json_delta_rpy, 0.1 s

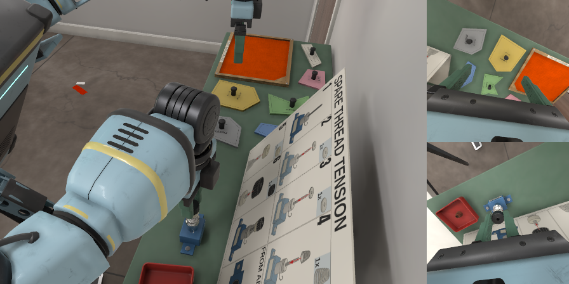R 520 -130 97, 1 0 -100, 31 95 1, 25. L 593 296 180, 0 0 -100, 0 100 0, 110. Camera 567 -494 602, -2 72 -69, 100 6 3

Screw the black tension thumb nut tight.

{"right": {"position": {"x": 0.1, "y": 0.1, "z": -0.7}, "rotation": {"roll": 0.0, "pitch": 0.1, "yaw": -12.6}, "grip": 0.14}}
